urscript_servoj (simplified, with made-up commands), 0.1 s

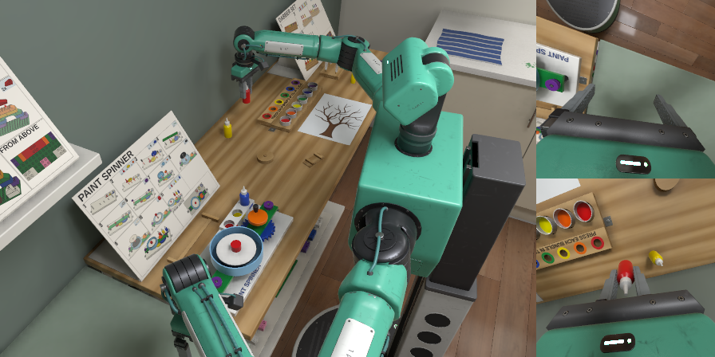R joints 86 62 -79 80 -93 96 -148, 636 -501 156, 1 0 -100, 24 97 0, 28. L joints 78 85 -75 127 91 -93 42, 414 413 137, 0 0 -100, 0 100 0, 110. Torso joints 683. Base. Camera 117 827 1050, 23 -69 -68, -95 -31 0
right: servoj([1.5039, 1.0823, -1.3839, 1.3981, -1.6266, 1.6815, -2.5869])
right: rq_move(190)
left: servoj([1.3583, 1.4811, -1.3055, 2.2235, 1.5855, -1.6260, 0.7396])
left: rq_move(0)
set_torso([0.683])
set_base([0.000, 0.000, 0.0000])

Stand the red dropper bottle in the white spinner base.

right: servoj([1.5338, 1.0698, -1.4093, 1.5192, -1.5984, 1.6899, -2.4603])
right: rq_move(203)
left: servoj([1.3653, 1.4809, -1.3103, 2.2231, 1.5873, -1.6272, 0.7396])
set_torso([0.682])
set_base([0.000, 0.000, 0.0002])
